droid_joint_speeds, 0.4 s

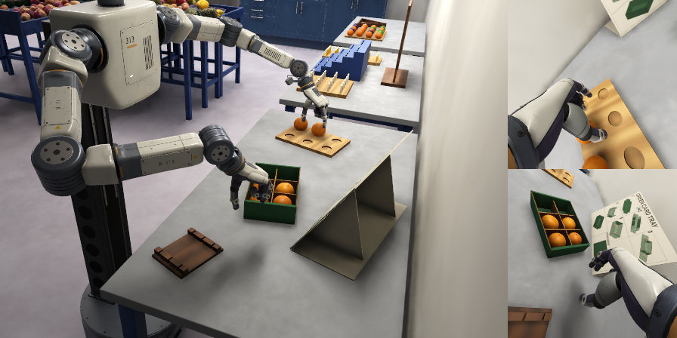R joints 50 50 -58 100 73 -57 -12, 553 -183 1002, 0 0 -100, 61 79 0, 60, tips 15 9 124, 23 84 125, 6 84 125, -10 41 66, -22 39 60. L joints 53 72 -73 72 103 -36 -27, 565 521 951, -2 -2 -100, -96 26 1, 53, tips 15 0 124, 15 -93 125, 6 -43 74, -10 -40 66, -21 -39 60. Torso joints 828. Base. Camera 862 -1040 1624, -29 82 -50, 94 35 4

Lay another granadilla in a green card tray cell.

[0.00, 0.00, 0.00, 0.00, 0.00, 0.00, 0.00, 0.38, 0.000, 0.000, 0.000, 0.000, 0.000, 0.000, 0.000, 0.000, 0.000, 0.000, 0.000, 0.000, 0.000, 0.000, 0.000, -0.06, -0.16, 0.20, -0.61, 0.30, -0.19, -0.55, 0.44, 0.000, 0.000, 0.000, 0.000, 0.000, 0.000, 0.000, 0.000, 0.000, 0.000, 0.000, 0.000, 0.000, 0.000, 0.000, 0.000, 0.000, 0.000, 0.000]
